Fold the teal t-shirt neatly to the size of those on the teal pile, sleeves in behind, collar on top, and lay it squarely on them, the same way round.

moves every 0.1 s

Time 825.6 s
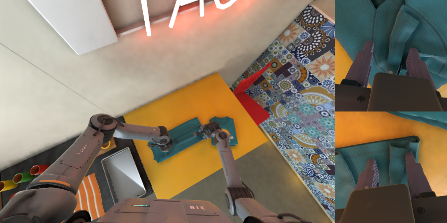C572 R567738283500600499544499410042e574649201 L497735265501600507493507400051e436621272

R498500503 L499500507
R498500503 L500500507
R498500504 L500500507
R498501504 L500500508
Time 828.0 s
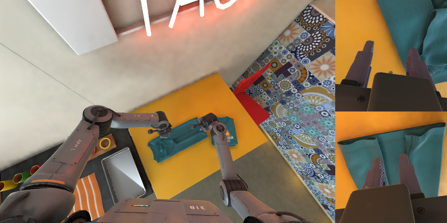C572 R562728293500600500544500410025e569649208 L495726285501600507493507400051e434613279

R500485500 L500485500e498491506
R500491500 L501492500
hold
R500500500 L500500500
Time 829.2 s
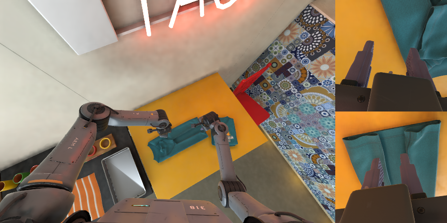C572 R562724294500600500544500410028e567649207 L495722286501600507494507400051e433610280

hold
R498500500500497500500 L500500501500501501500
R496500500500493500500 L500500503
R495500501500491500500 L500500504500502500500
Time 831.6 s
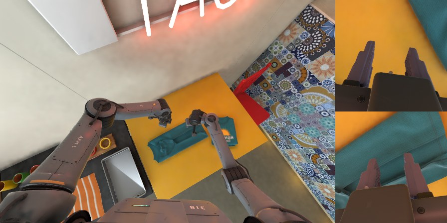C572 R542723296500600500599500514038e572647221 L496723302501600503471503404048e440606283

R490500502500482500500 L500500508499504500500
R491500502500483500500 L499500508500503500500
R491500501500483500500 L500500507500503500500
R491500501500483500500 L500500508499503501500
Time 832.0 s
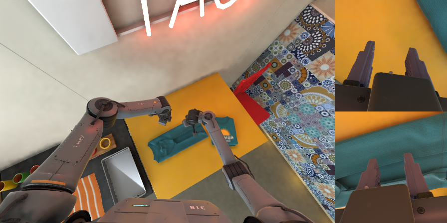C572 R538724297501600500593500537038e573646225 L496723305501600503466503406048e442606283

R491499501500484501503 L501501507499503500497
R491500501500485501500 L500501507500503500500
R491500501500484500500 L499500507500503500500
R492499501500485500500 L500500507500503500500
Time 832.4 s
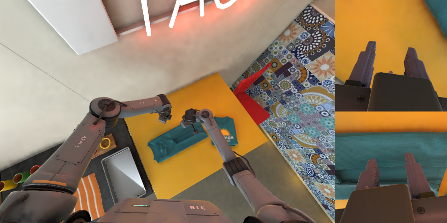C572 R534723297500600500579500561041e574645229 L496723308500600502461502408045e444605283

R492500501500486500500 L501500507500503500500
R492500501500486500500 L501500505499502500500
R493500501499486500500 L500500506499502500500
R493500501500487500503 L500500506500502501500
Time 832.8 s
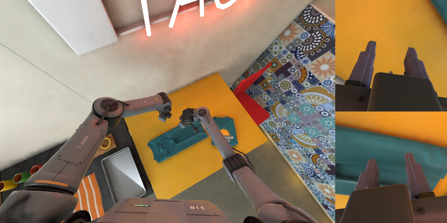C572 R530723298500600500564500576041e574643233 L496723311500600501458501409045e447605283

R492500501500488500500 L500500506500502500500
R494500500500489500500 L500500504500502500500
R494499501500490500500 L499500505500502500500
R495500501500491500500 L501500504499502500500
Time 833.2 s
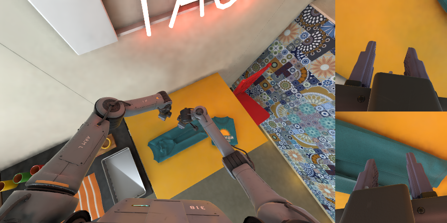C572 R528723298500600500551500586044e574642236 L496723313500600500455500411045e448605283

R496500501500493500500 L500500504
R498500500500496500500 L500500502500501500500
R499500500 L500500500
hold
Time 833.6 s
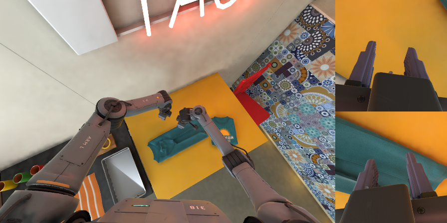C572 R527723298500600500546500589044e574642237 L496723314500600500454500411045e450605282

hold
hold
Le499505498
Le495512494
L500501500e493516492
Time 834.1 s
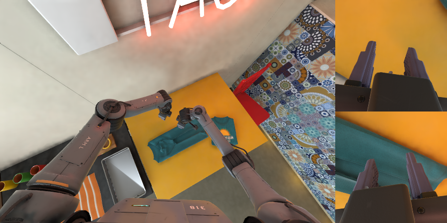C572 R527723298500600500546500589044e574642237 L496723314500600500454500411045e448608281

Le493517491
Le494516490
Le494515490
Le495516489
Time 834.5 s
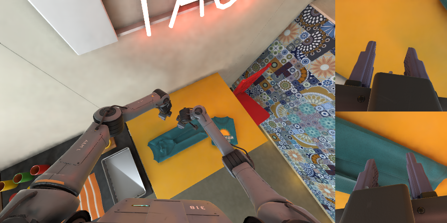C572 R527723298500600500546500589044e574642237 L496723314500600500454500411045e446615277

L500500500e495516488
Le496515488
Le497515487
Le497515486
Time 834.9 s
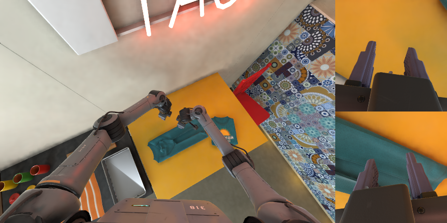C572 R527723298500600500546500589044e574642237 L496723314500600500454500411045e444621272

Le498515486
Le498515485
Le499515484
Le500515483
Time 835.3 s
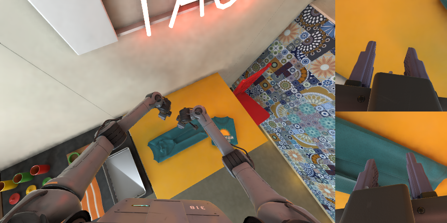C572 R527723298500600500546500589044e574642237 L496723314500600500454500411045e443628265

Le501515482
Le502514481
L500500501e502513481
Le502512483
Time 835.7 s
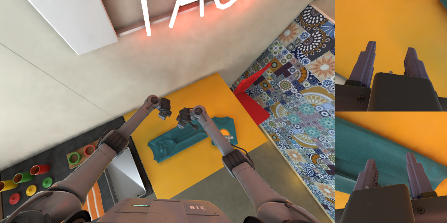C572 R527723298500600500546500589044e574642237 L496723314500600500454500411045e444634257

Re502499503 L500500500
hold
hold
hold
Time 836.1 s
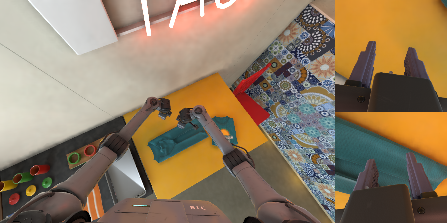C572 R527723299500600500546500589044e574641238 L496723314500600500454500411045e445636255

hold
B500501497
B501502489
B503504477
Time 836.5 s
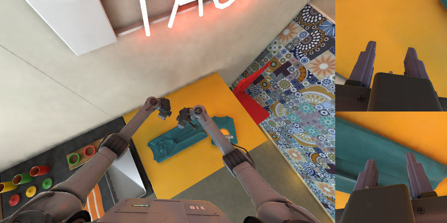C572 R527723298500600500546500589044e574641238 L496723314500600500454500411045e445636255

B505506464
B507509453
B509510443
B510511435
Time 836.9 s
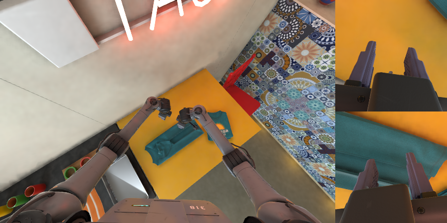C572 R528724301500600500548500588044e575642240 L498724317500600500453500412045e446637259

B510512430
B510513427
B510513426
B511512428
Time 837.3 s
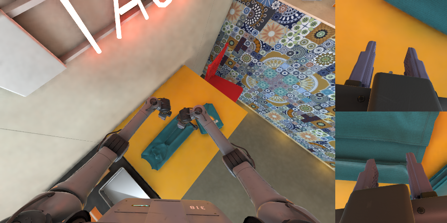C571 R529724301500600500548500588044e575642240 L498724317500600500453500412045e446636259

B510512432
B509511438
B508509445
B506508455
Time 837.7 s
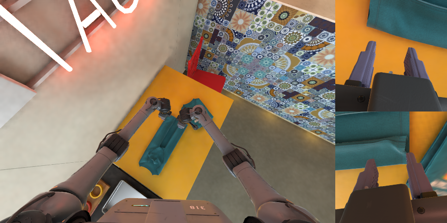C572 R525724301500600500547500588044e572642241 L494724317500600500454500411045e443636259

B504506467
B503504480
B501501492
hold
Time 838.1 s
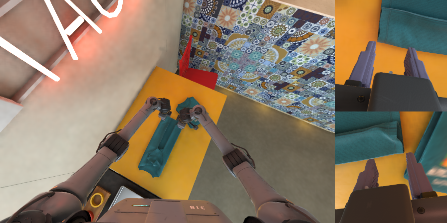C572 R526724298500600500546500589044e574643238 L495724313500600500455500411045e444637254

hold
hold
hold
hold
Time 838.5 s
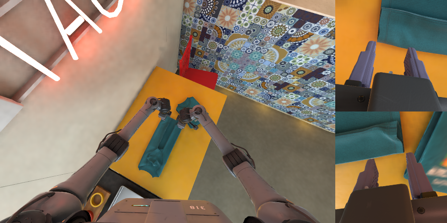C572 R526725298500600500546500589044e574643238 L495724313500600500455500411045e444637254

hold
R499504500 L499504500
R499507500 L499507500
R499509499 L499509499
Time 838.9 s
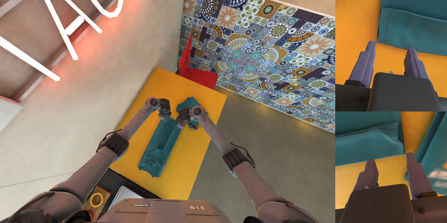C572 R526726298500600500546500589044e574642238 L495726313500600500455500411045e444637254

R499510500 L499511499
R499512499 L499512499
R498512499500499500500 L499512500
R498512499 L500511500
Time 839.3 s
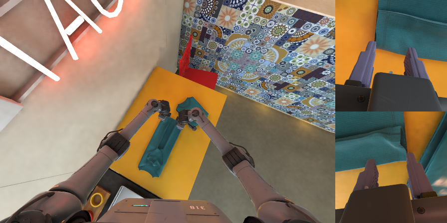C572 R525732297500600500545500589044e573642239 L494732313500600500455500411045e445636255

R499511500 L499511500
R500511500 L499511500
R499511500 L500511499
R500510500 L500510500
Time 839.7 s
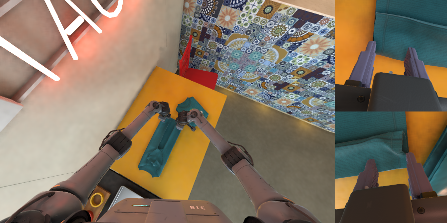C572 R525736297501600500545500589044e572642240 L494736313500600500455500411045e447635256

R500508500 L500509500
R500507500 L500507501
R499507500 L500506500
R500506500 L500506500
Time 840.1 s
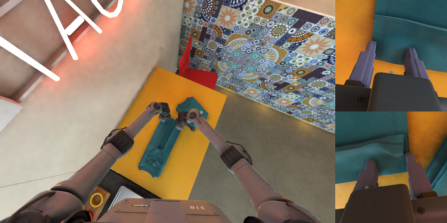C572 R525740297500600500545500589044e571641241 L494740313500600500455500411045e450634257

R500504500 L500505499
hold
L499502499
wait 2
R500501498500500501494 L499501498500500500494
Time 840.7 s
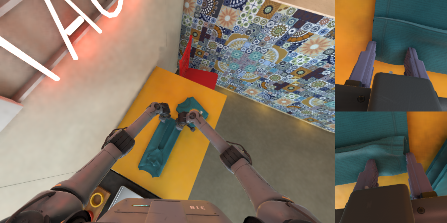C572 R525741297500600500545500589044e571641241 L494741313500600500455500411044e451633257

R499501497 L498501497
R499502496500500500500 L498502496
R498502496 L497502496
R499501496500500500494 L497501496500500500494
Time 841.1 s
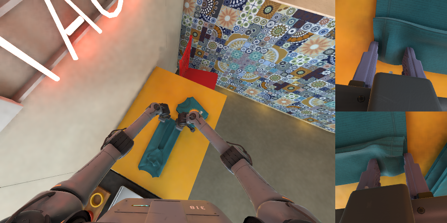C572 R524741297500600500545500589038e571642240 L494741312500600500455500411039e449635256

R499501496 L498501496
R499501496500500500494 L498502496499500500494
R498501496 L498501496
R499502496500500500494 L498501496500500501494
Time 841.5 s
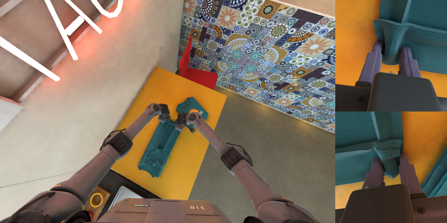C572 R524741296500600500545500589026e572642239 L493741311500600500455500411029e448635255

R498502495 L497502495
R499501495499500500494 L498501496500500500494
R499501495 L497501496
R499502496500500500495 L498501496500500500494
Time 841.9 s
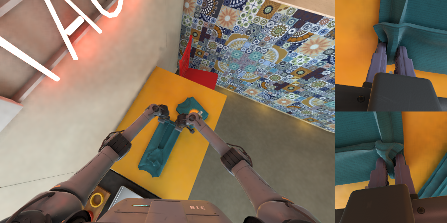C572 R523741294500600500545500589015e572642239 L493741310500600500455500411017e446637254

R499502496 L498502496
R499502496500500500497 L498502497499500500497
hold
R500502498499500500497 L499501499500500501497
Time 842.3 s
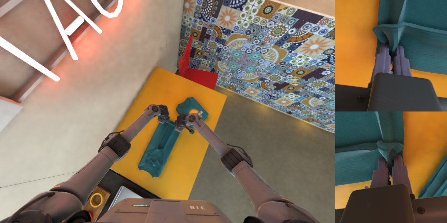C572 R523741294500600501545499589010e572643238 L492741309501600500455500411009e446637254

hold
hold
hold
R500502498500500500497
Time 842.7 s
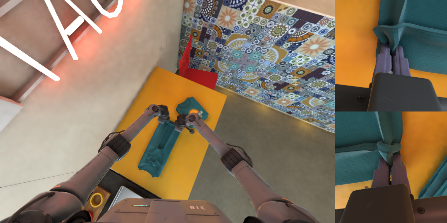C572 R523741294500600500545500589007e572643238 L492741309500600500455500411007e446637254

hold
hold
R500499498 L498499498500500500500
R500496498501500499500 L498495498501500499500
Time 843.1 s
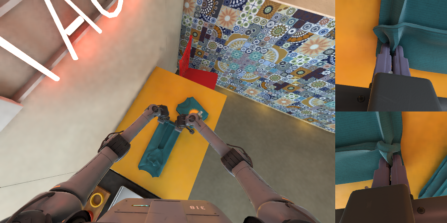C572 R523740293500600501545500590007e572643238 L492740309500600501455500411007e445637253

R500493498 L499493498
R499490498501500499500 L499491498501500499500
R500489498501500499500 L499489498
R498489497502501499500 L498488496502500500500
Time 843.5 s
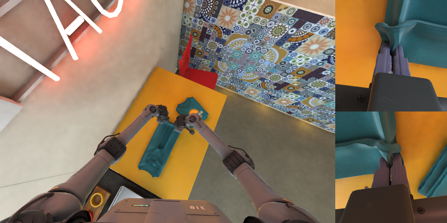C572 R522736293501600502544497590007e574643236 L492736308501600502455502411007e441639250

R497487495 L498487495502500499500
R497486493501500499500 L497486494502500499500
R496485493502500499500 L496485493502500499500
R496485491502500499500 L496485491
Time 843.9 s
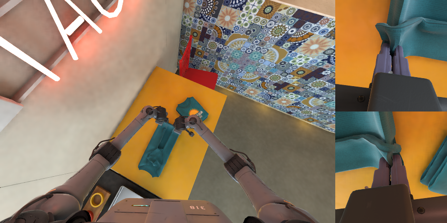C572 R521729289503600506545494589007e576645232 L490729305503600506455506411007e434642245

R496484490502500499500 L495485489501500499500
R495484489502500499500 L494484489502500499500
R493484486502500499500 L493484486502500499500
R492484484502501499500 L492484484502500499500
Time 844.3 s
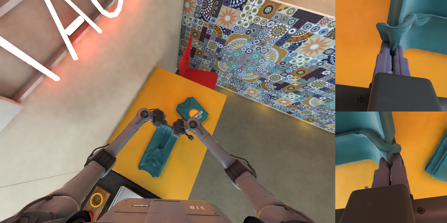C572 R518722284504600509544490589007e576646226 L488722299505600508455510411007e429645238

R491484483502501499500 L492484482502500499500
R490485481502500499500 L491485481502500499500
R490486479502500498500 L490486480502500499500
R489486478502500498500 L490487478502500499500
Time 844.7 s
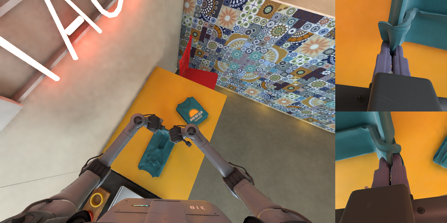C572 R514715275506599512544487589007e574649218 L483715290506599512455513412007e423647228

R488487477503500499500 L489488476503500499500
R488489475503500499500 L488489475503500499500
R488491474502500498500 L488491474502500499497
R487493474502500498500 L488492474502500499500
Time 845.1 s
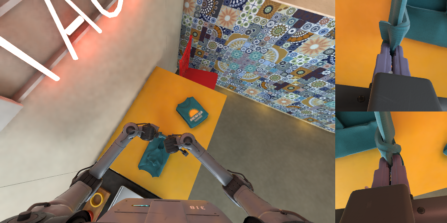C572 R508710264508598516544482588007e573650211 L478710279508598516456518412007e415648216

R486495473503500499500 L487494474502500499500
R487496473503500499500 L487497473502500498500
R487498473502500499500 L487499472503500498504
R486500472502500499500 L486500472
